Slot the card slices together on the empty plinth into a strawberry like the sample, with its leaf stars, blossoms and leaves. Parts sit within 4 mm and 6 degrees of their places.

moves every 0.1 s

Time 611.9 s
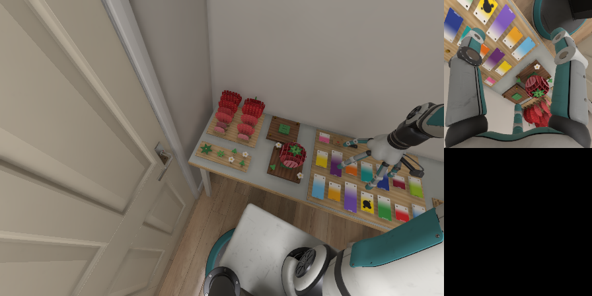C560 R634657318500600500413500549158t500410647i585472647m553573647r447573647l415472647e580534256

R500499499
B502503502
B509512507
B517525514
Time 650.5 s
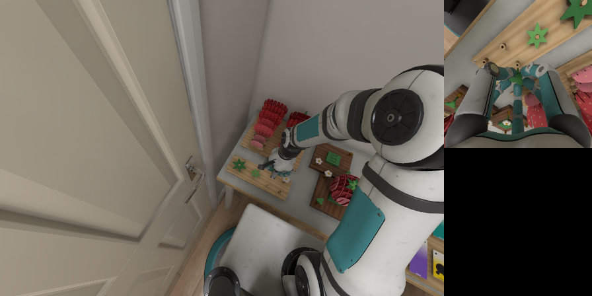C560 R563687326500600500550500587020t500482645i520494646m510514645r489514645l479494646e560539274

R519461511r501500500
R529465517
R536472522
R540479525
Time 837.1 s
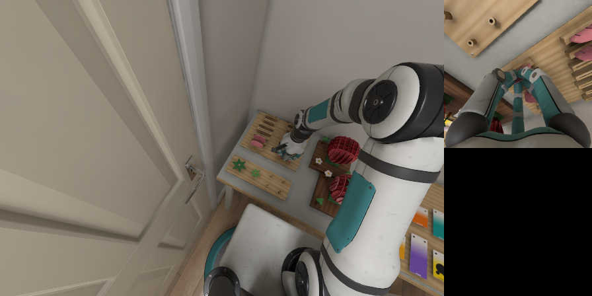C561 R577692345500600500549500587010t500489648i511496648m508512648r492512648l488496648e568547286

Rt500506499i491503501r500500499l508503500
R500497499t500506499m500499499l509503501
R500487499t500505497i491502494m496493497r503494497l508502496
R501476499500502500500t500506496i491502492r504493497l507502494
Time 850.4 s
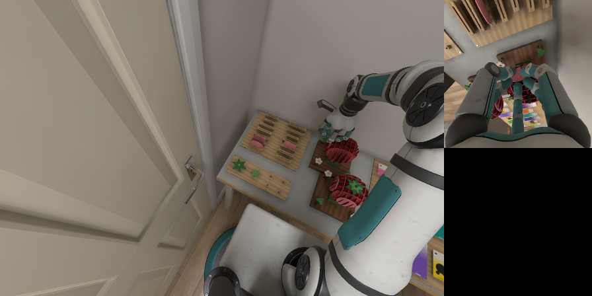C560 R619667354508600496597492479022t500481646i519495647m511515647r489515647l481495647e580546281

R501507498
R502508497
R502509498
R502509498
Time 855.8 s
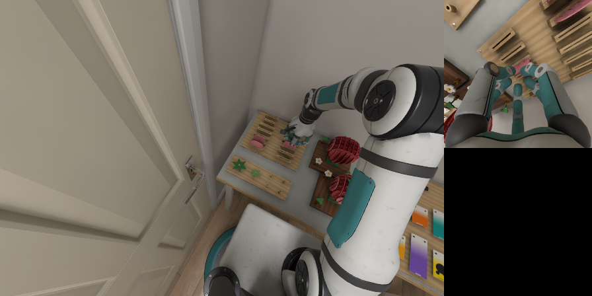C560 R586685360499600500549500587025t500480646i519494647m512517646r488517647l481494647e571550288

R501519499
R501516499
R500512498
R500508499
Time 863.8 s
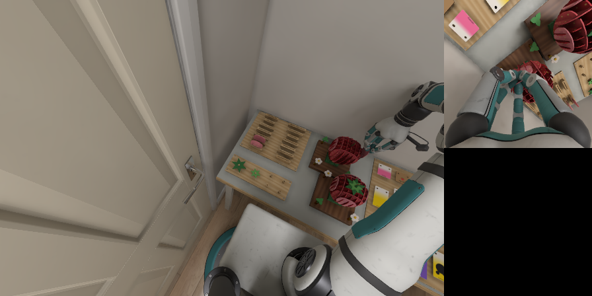C560 R654665338491599486413500549010t500489646i508498649m507512647r492512646l491498647e600555279

hold
hold
hold
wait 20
R498503499501500499500
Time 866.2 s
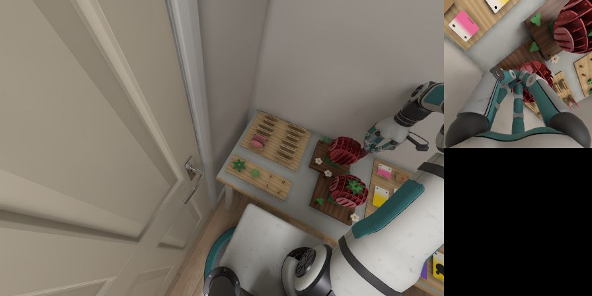C561 R654665338492599486413500549010t500489646i508498649m507512647r492512646l491498647e600555279

R496507499502499497500
R496508498503500497500
R497507496504500497500
R497507496505500497500
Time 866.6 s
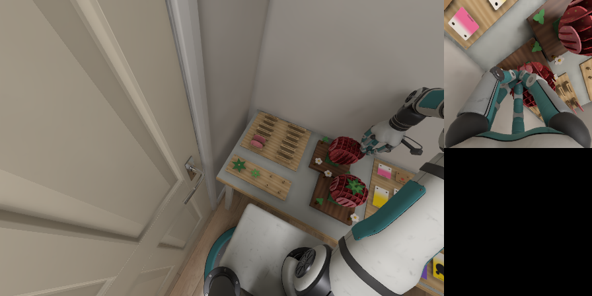C560 R653669337496600491413501549010t500489646i508498649m507512647r492512646l491498647e599553278

R497507496505501498500
R498504497503501499500
hold
hold
hold
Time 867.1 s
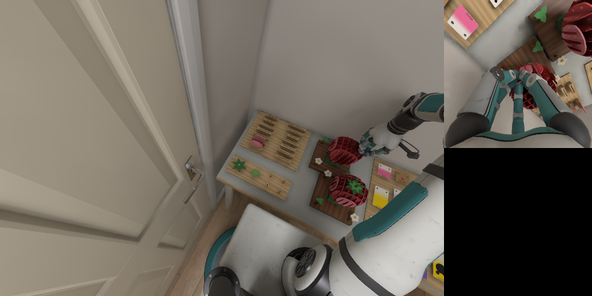C560 R652670337498600495413501550010t500489646i508498649m507512647r492512646l491498647e598551276

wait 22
Rt500501498i497505497m499495497l503503497
R500501499t500496500i504503499m501498499r499499500l497501499
Rt500491500i511500498m503502499r497502500l491499499
Rt500490501i513499499m504503500r497503501l489499500
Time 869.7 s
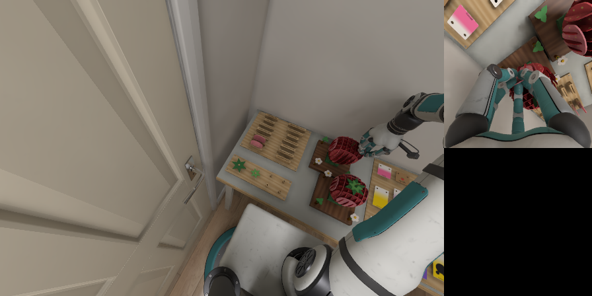C560 R652670337498600495413501550015t500483645i512498647m508513646r492512645l488497646e598551276

R500500499t500494500i513499498r496503501l489498500
Rt500498500i509498499m504503501r496503501
R500496499t500501500i505498499m503502501r496503502l497498500
R500489499i500498500m503502501r496503502l501499500
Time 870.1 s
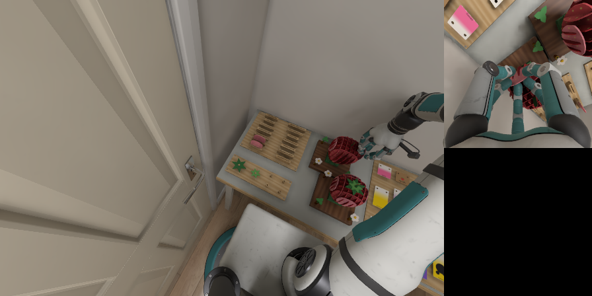C561 R652669337498600494413501550023t500479646i522496646m511515646r489515646l479495646e598551276

R501485498501503500500t500501501i497499501m501501501
R502488496502508501500m499500500r501500500
R502493494503512502500
R502497495504514502500t500501500i498500500l501500500
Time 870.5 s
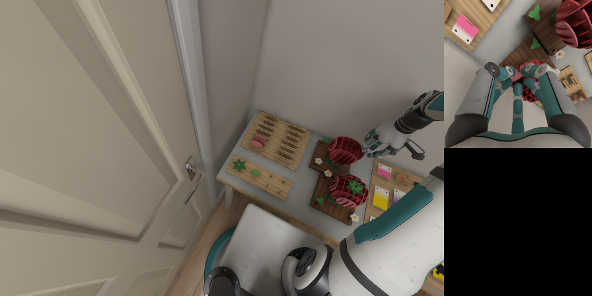C560 R653665336495600498421497561023t500480647i519495647m511516647r489516647l481495646e597549273

R502499495504514502500r501499500
R502502495504515503500t500501500i498499500
R502504496503512502500
R501504497
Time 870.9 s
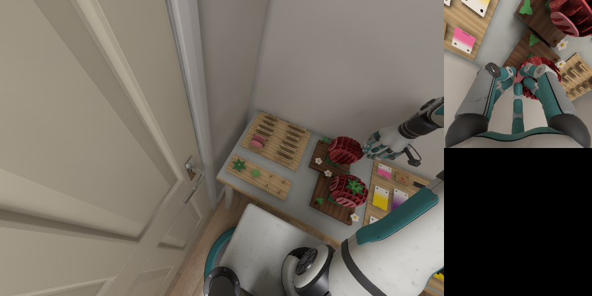C560 R654667334493600504434492574022t500481646i518494647m511516647r489515647l482495646e598548271

R499505499
R499507500
R499508500
R499508499
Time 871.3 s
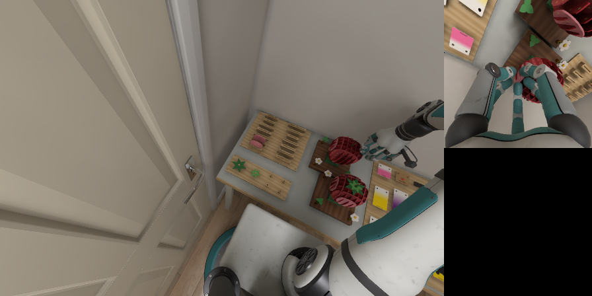C560 R654670335493600504434492574021t500481647i517494647m511516647r490514646l482495646e599549272

R499508499
R499507499r499502500
R498504500
R496501501
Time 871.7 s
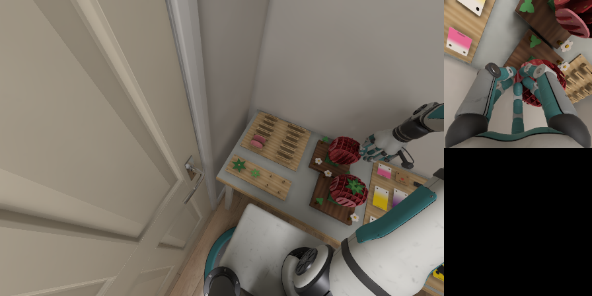C560 R653672335493600505434492574019t500481647i517494647m510513645r490514645l482495646e600550273

R495500501r499502501
R495499501m501503502r499503502
R495499501
R495499501
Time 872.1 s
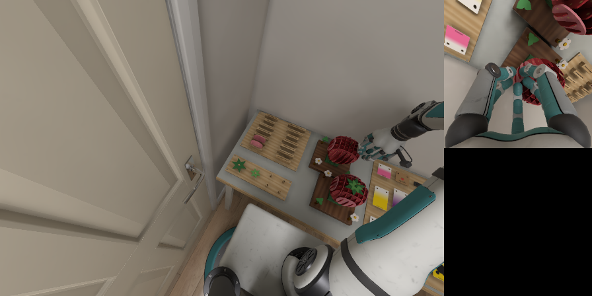C560 R652671336493600505434492574019t500481647i517494647m510514646r490513645l482495646e599550273

R495499501r498504502
Rm501503501
Rr498505503
Rm501503501
hold
R499500499t500498500i502500499m503505501r496507503l499499500
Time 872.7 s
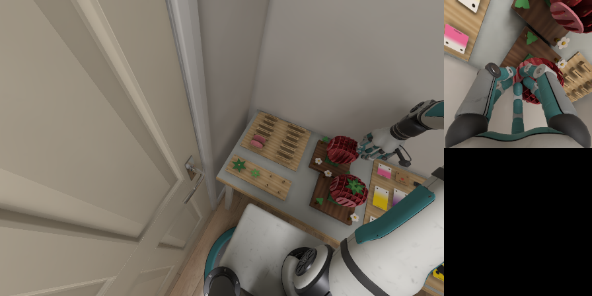C560 R651671336493600505434492574020t500481647i517494647m511515647r490514646l482495646e598549273

R499499499r496508503
R497492499500502500500i502500500
R495481500500505500500r496506502
R486472503499509500500m501501500r500499500
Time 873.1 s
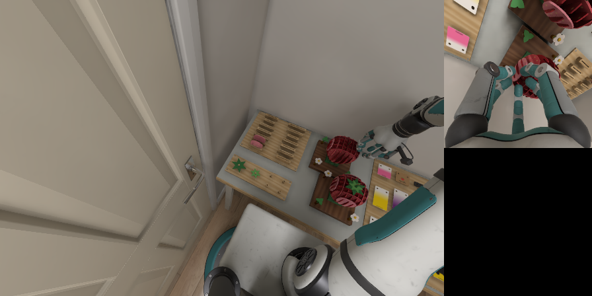C560 R649665336493600505438492578030t500479647i519494647m513519647r486521648l481494646e596547271

R471470506499513500500m499498499r501496498
R458475509499516499500r502496498
R451484511499517499500
R448492512499517500500
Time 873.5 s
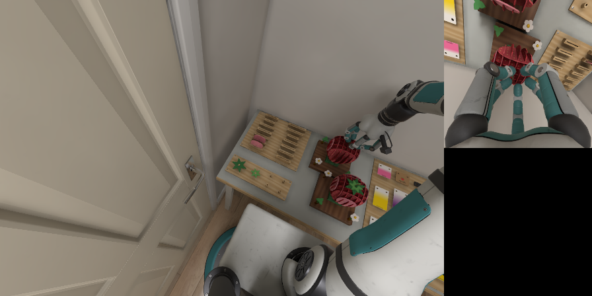C560 R634657340495600505456494589026t500479647i519494647m512517647r487517647l481494646e585540268

R447497512499517500500
R447501512499518500500
R448503512499518500500
R448505512499517500500
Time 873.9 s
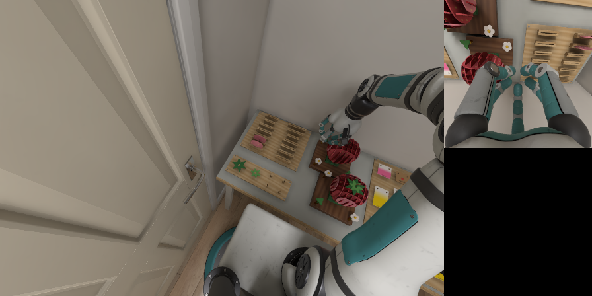C560 R607657347498600504484496599026t500479647i519494647m512517646r488517647l481494646e576537268

R448507511499517500500
R449508511499518501500
R449509511499518501500
R449511512499518500500
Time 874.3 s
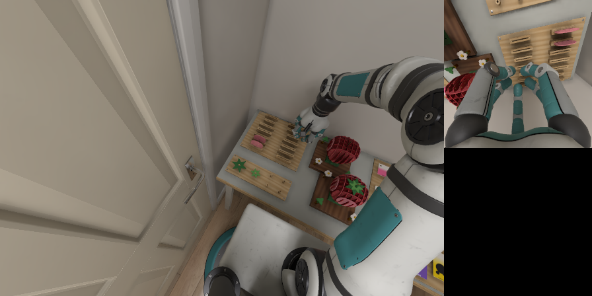C560 R584662353499600502511498599026t500479647i519494647m512517646r488517647l481494646e568538271

R449513512499518500500
R450514511500517500500
R450515511500517500500
R452517511499517500500
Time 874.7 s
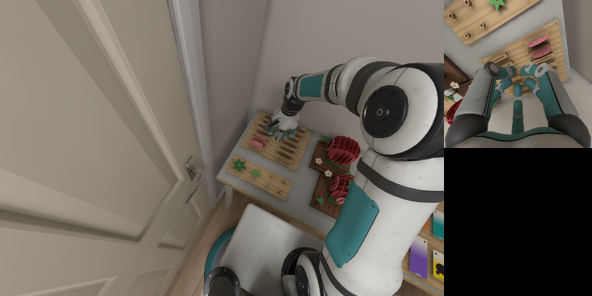C560 R561668359500600501537499593026t500479647i519494647m512517646r488517647l481494646e561541278

R455520510499516500500
R462522508500511500500
R473522505
R485519502501501501500
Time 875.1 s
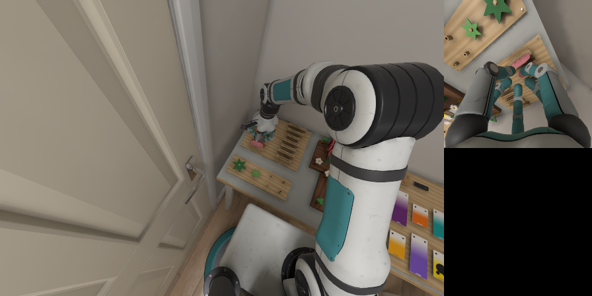C561 R547679362501600500549500587026t500479647i519494647m512517646r488517647l481494646e554547286

R495515500
R500509499
hold
hold
hold
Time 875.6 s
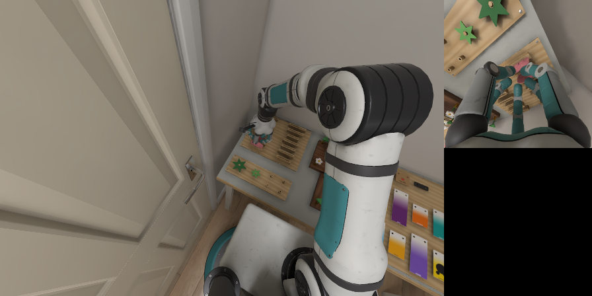C561 R546682362500600500549500587026t500479647i519494647m512517646r488517647l481494646e553549288

hold
R501507499
R501516499
R501519499500500501500
